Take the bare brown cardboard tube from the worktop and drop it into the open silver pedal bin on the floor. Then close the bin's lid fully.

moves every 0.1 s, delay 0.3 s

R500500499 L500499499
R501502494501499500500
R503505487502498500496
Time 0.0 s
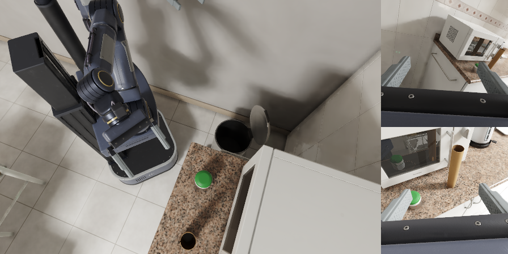C566 R475652293554550432428486432110e435637409 L504654443562507422426473439110e397620473

R505508478502497500500 L499500499
R507510470503495500496
R508513463504494499500
R509514460505494499497
R510515459505494500500
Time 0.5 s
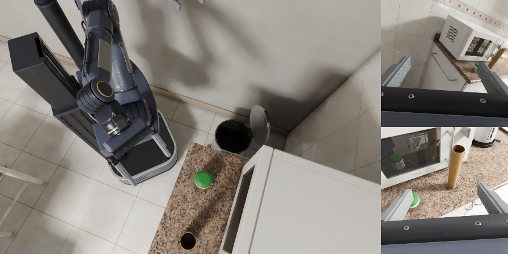C566 R477655285557552437431489428102e431630398 L504654443562507422426473439110e397620473

R511515459505494500497
R510514461504494499500
R509512465504494499500
R507510471503495500500
R505507478502497500500
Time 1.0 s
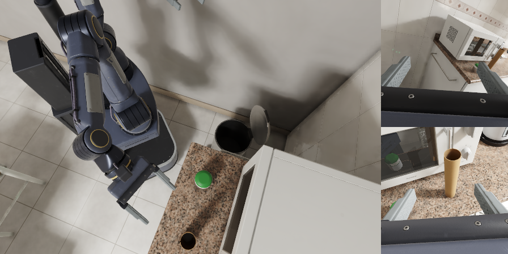C566 R483663265564557448439496421096e428620374 L504654443562507422426473439110e397620473

R503504487
hold
R499499500500500500500
hold
hold
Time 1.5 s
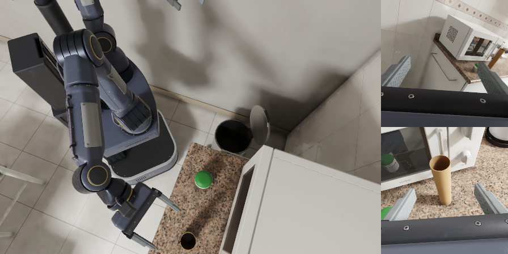C566 R486667253567559455445500417096e432617355 L504654442562507422426473439110e397620473

R501501499500500500497
R506506496
R513513492
R520519488
R523523485500500499497
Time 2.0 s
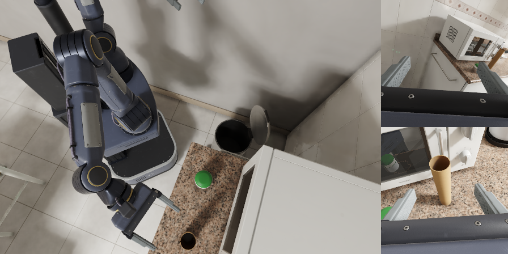C566 R486668252568559455445500417096e432616353 L504654443562507422426473439110e397620473

R525524485
R524523486500500500497
R518518489
R512512492500501500497
R506505496
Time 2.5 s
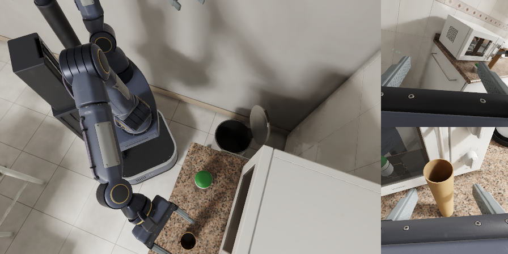C566 R498679246568558456445500416087e438616343 L504654442562507422426473439110e397620473

R501501500499500500497
hold
R499499500500500500497
hold
R499500500500500500497
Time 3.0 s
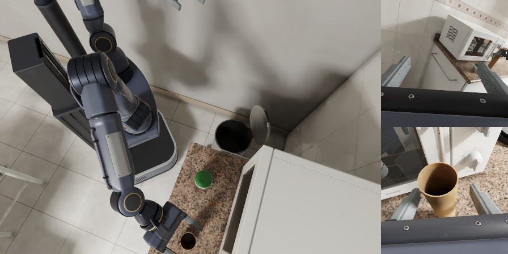C566 R503683243568558455445500417081e443617337 L504654442562507422426473439110e397620473

hold
R499499500500500500497
hold
R500499501500500500497
hold
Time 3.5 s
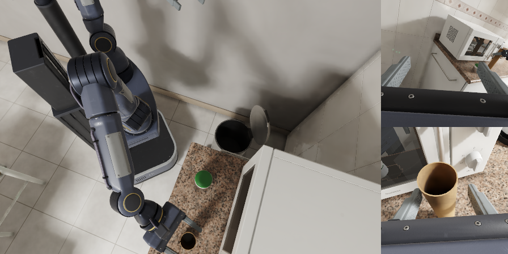C566 R502683243568559455445500417072e443617337 L504654442562507422426473439110e397620473

R499499500500500500497
hold
R499500500500500500497
hold
R500500500500500500497
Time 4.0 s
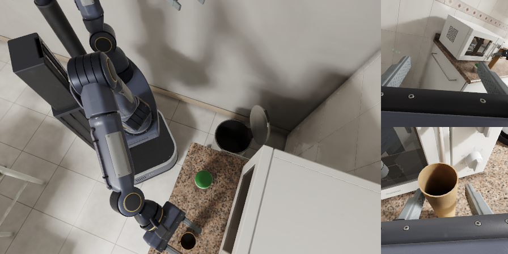C566 R502683243568559455445500417066e443617338 L504654442562507422426473439110e397620473

hold
R499499500500500499497
hold
R499499501500500500497
hold
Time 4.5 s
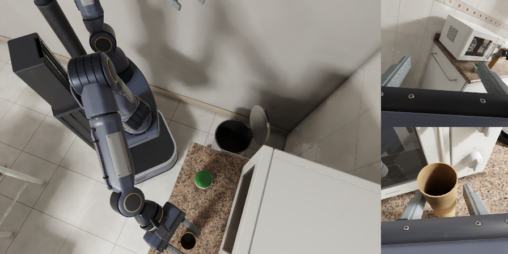C566 R503683242568559455445500417057e443617337 L504654442562507422426473439110e397620473

R500500500500500500497
R500500500
R499499500500500500497
R499499501
R499499501500500500497
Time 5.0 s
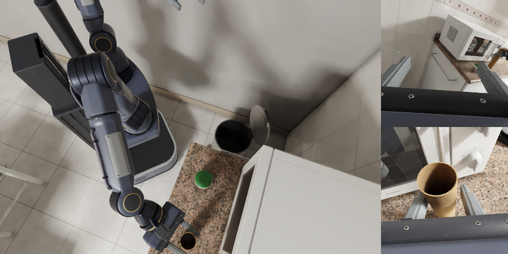C566 R502683242568558455445500417051e443617337 L504654442562507422426473439110e397620473

hold
R500500500500500500497
hold
R499499500500500500497
R499499500
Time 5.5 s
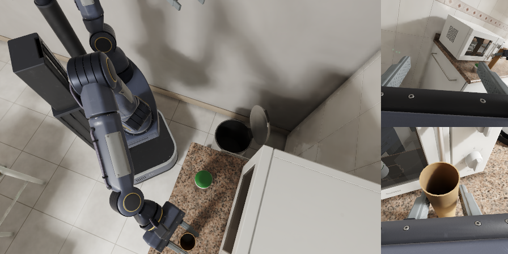C566 R502683243568559455445500417042e443617338 L504654442562507422426473439110e397620473

hold
hold
R497489504
R494478508
R491467515500499500500
R493462522500498500500
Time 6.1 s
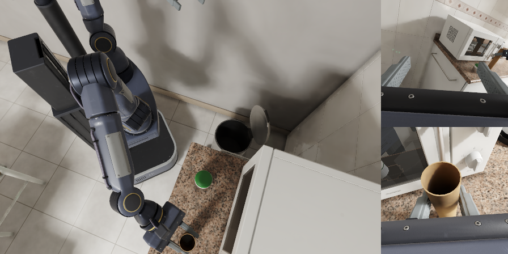C566 R502683243568559455445500417040e443617337 L504654442562507422426473439110e397620473

R499462531500495499500
R507467541500491499500
R515479547500488499500
R522488551500486498500
R526494552500485498500
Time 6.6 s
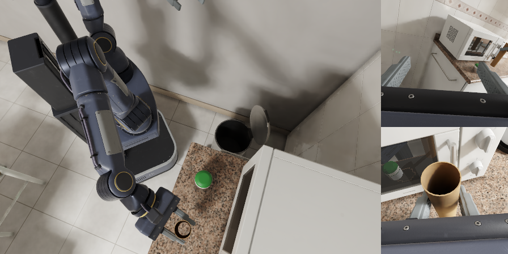C566 R500666253570558458448500415040e434616350 L504654442562507422426473439110e397620473

R526497551500485498500
R526498552500484498500
R526498552501484498500
R526498552501484498500
R525497551500485498500
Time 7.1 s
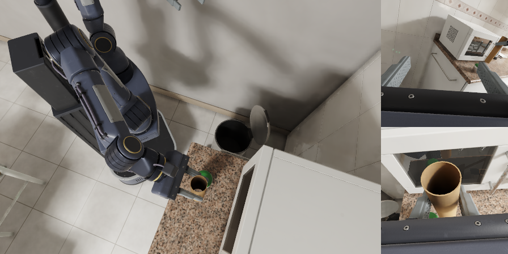C566 R512660279579556476470501405040e424619359 L504654443562507422426473439110e397620473

R525498552500485498500
R525499552500484498500
R525501552500485498500
R524504552501486498500
R523509551501487498500
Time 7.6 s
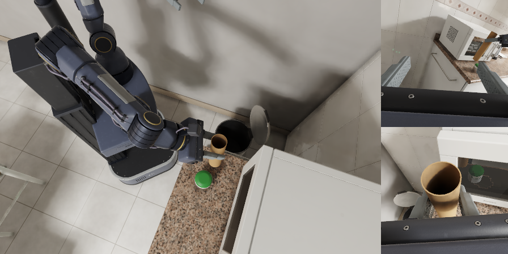C566 R527659310585553502501501400040e417621358 L504654443562507422426473439110e397620473

R523512549500489499500
R522516547500491499500
R521521546500492499500
R519527544500493500500
R518530542500495500500
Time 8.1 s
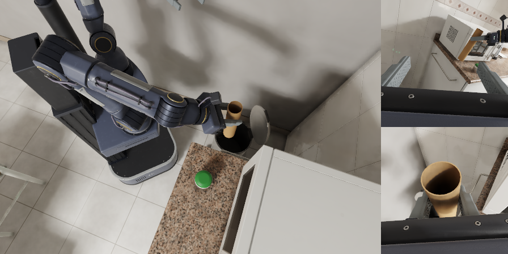C566 R539662335583551520523501403040e419620351 L504654443562507422426473439110e397620473

R517534538500497500500
R515536533
R511531524
R506523517500501501500
R504519512
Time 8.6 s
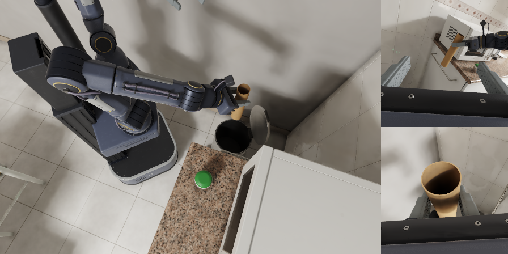C566 R550677359581551529534501406040e430618340 L504654443562507422426473439110e397620473

R504519511500501501500
R505523512500502501500
R505530513500503501500
R506536517500503501500
R506541518500505501500
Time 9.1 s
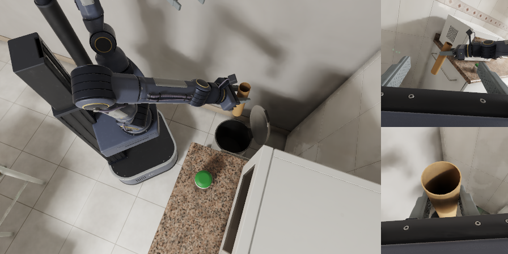C566 R555691369580552529533501406040e445619328 L504654443562507422426473439110e397620473

R506547518499506501500e559508518
R505550517499507501500e562513524
R505551517500507502500
R505551517500507502500
R506550516500507502500
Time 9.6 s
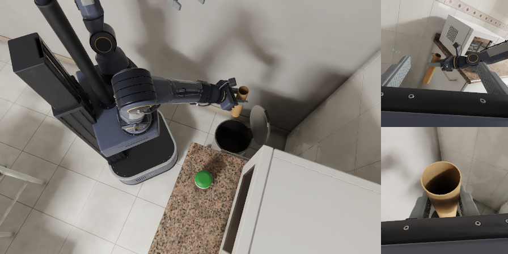C566 R559714378581555521524501403040e478623333 L504654443562507422426473439110e397620473

R505552517499507502500
R505550516499507502500
R505550516500507502500
R506551515500506501500
R506551513500505501500e530546531
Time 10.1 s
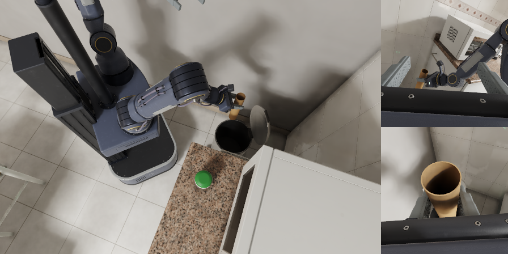C566 R562740387581558511512501401040e503637346 L504654443562507422426473439110e397620473

R507551511500505502500
R507551510499505501500
R508551507499504501500
R508553506500503501500
R509552504500503501500
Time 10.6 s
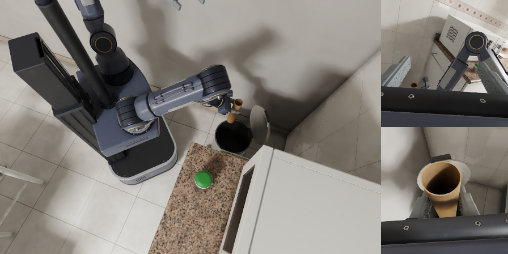C566 R566768395580560501501501400040e522661363 L504654443562507422426473439110e396620473

R510552503e507549513
R511552501500501500500e504549510
R511553500e501551508 Le502500500
R511553499e498551506
R510548498
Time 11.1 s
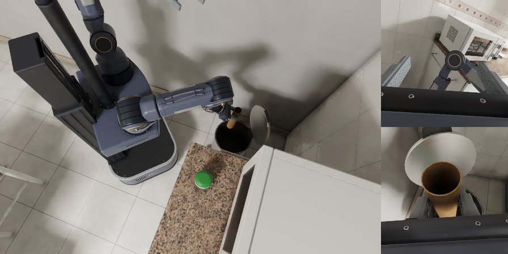C566 R571797398579561496495500400040e529688371 L504654443562507422426473439110e396620473

R509542498501500500500
R507532498
R505522498500500501529
R503512499
R501503500500500500500
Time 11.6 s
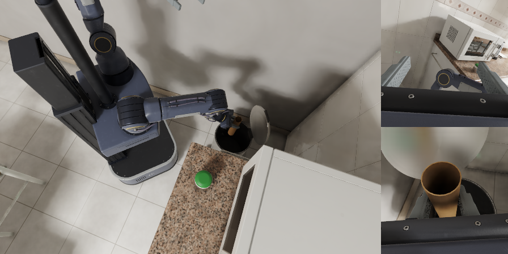C566 R577825397579561495494500400040e528715374 L504654443562507422426473439110e397620473

R500499500
hold
hold
hold
hold
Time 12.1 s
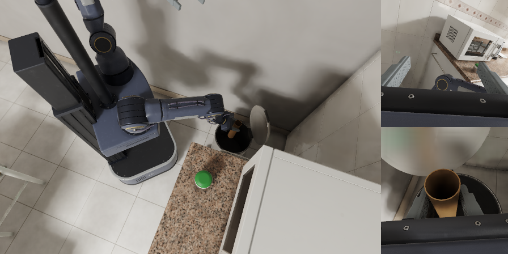C566 R579831397579562495493500400054e526721374 L504654443562507422426473439110e397620473

hold
hold
R499498500
hold
hold
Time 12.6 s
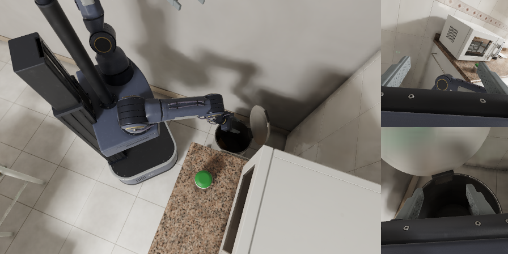C566 R579831397579562495494500400069e526721374 L504654443562507422426473439110e397620473

R500499499
hold
hold
R500491500
R501480500500499499500
R504467500500498498500e508474488
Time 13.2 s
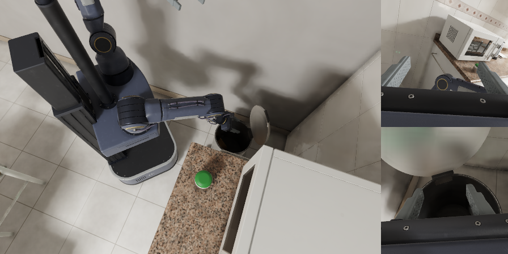C566 R579831397579562495494500400069e526721374 L504654443562507422426473439110e397620473

R505457500500497498500e509464484
R508450500500497498500
R511448501500496498500
R516447501500496497500
R519451500500497497500
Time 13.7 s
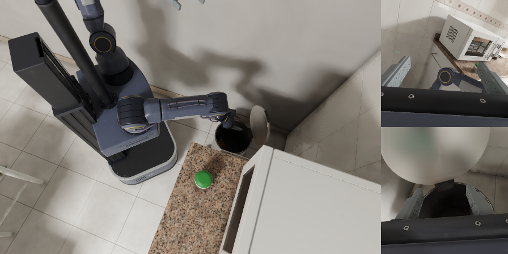C566 R581815397580560497497500400069e530705368 L504654443562507422426473439110e397620473

R523453500500497498500
R524459500500497498500e496469493
R522466500500498498500e496476495
R516476500500498499500e497485497
R510486500e498491499
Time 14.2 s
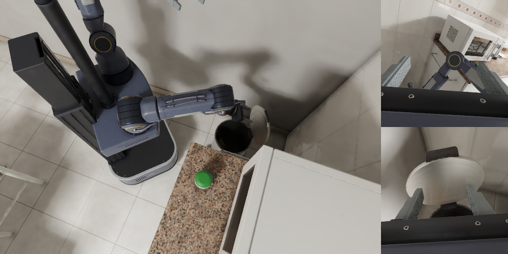C566 R589791397582557502503500400069e530687363 L504654443562507422426473439110e397620473

R503495499
hold
hold
R509503500500500499460
R519507501
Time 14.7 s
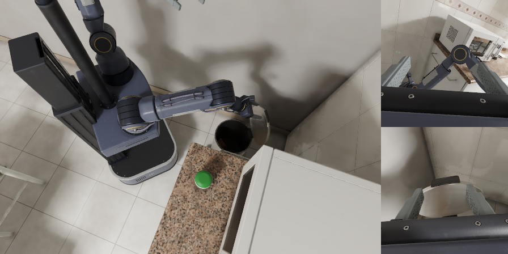C566 R597780397583555505506500400069e529679362 L504654443562507422426473439110e397620473

R527511500
R531512501
R533513501
R533513501
R532514500
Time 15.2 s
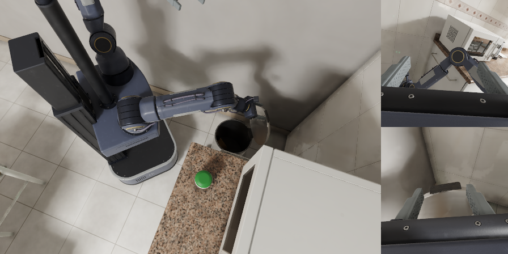C566 R605783397584555504506500400067e530684363 L504654443562507422426473439110e397620473

R527514500
R515515500e498524509
R503515499e498517506
R490510497
R480505495
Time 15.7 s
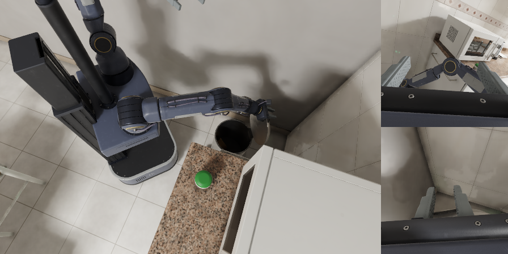C566 R622791398583555505506500400029e531699367 L504654443562507422426473439110e396620473

R471504494
R467506493
R466508493501500501500
R465508493
R463508493e501497492
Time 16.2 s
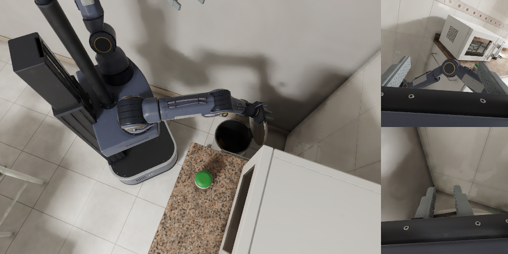C566 R616795397584554504506499400029e531700365 L504654443562507422426473439110e397620473

R463509493e500499496 Le500500501
R463512493
R465513493
R469512494e501511490
R474512494e501515486
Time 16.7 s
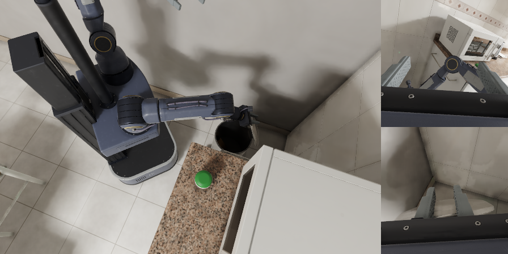C566 R597800393583555505506500400029e531697361 L504654442562507422426473439110e397620473

R486506496e500510489 Le502499500
R495501499
hold
hold
hold
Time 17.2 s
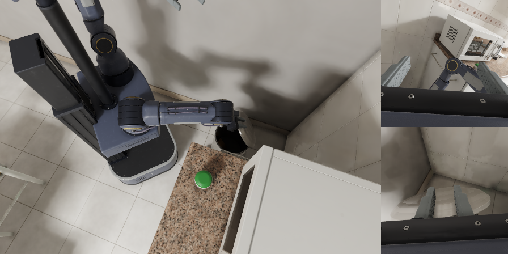C566 R583806390583555505506500400029e532702355 L504654443562507422426473439110e396621473

hold
R498498500500500500512
R491493499
R482487499500500500533
R474481498
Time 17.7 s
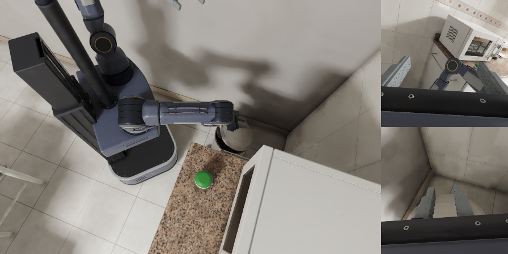C566 R583806390583555505506500400029e532702355 L504654443562507422426473439110e397620473

R468476498500500500540
R464474498500500500540
R462473498500500500540e498481502
R466475498500500500540
R471478498500500499540
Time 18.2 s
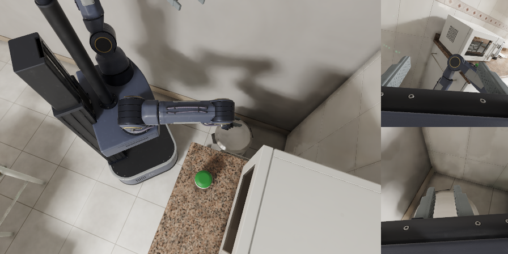C566 R572798389583555505506500400029e532695353 L504654443562507422426473439110e397620473

R478484498500501499540
R485490499500501500536
R493494500500500500500
hold
hold
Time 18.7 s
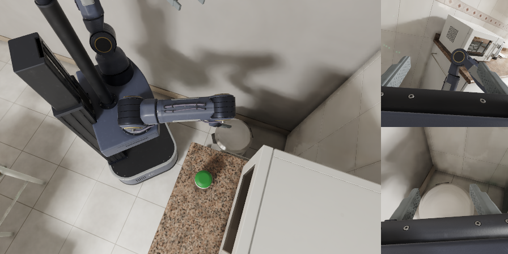C566 R555786389583555505505500400095e531687353 L504654443562507422426473439110e397620473

R499500499
hold
hold
hold
hold
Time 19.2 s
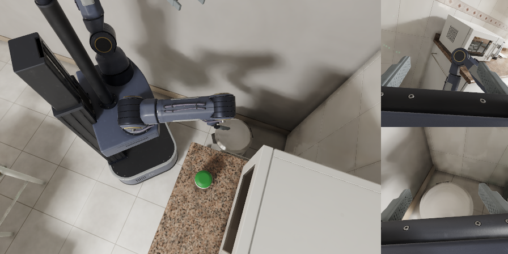C566 R554785388583555505506500400110e531686353 L504654443562507422426473439110e397620473

hold
hold
hold
hold
hold
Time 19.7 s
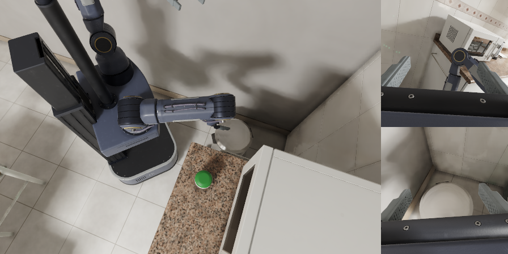C566 R554785388583555505506500400110e531686353 L504654443562507422426473439110e397620473

hold
hold
hold
hold
hold
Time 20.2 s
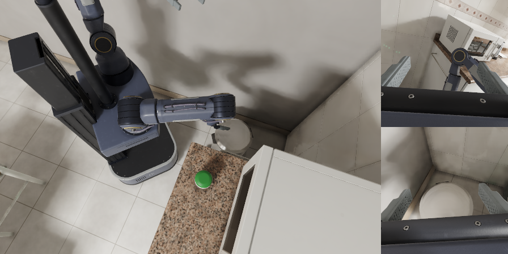C566 R554785388583555505506500400110e531686353 L504654443562507422426473439110e397620473

done
